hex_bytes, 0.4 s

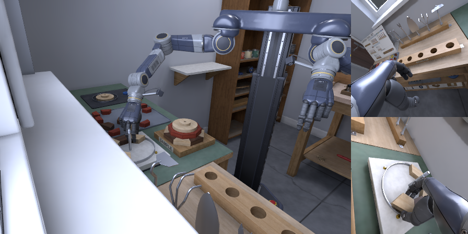R -153 478 831, 0 100 0, -17 0 -98, 39, tips 14 20 124, 24 74 126, 6 75 125, -10 43 56, -22 42 51. L 415 300 640, 0 100 0, 50 0 87, 52, tips 15 -14 124, 24 -80 125, 7 -80 125, -10 -40 66, -22 -39 60. Base. Camera 533, 2 42 91, 100 -4 0

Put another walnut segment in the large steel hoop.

80080080080080080086A7FF7E180080180C8008008088008047F484A8057E585280080080080080080076E800800800800800800800800800800800800800800800800800800
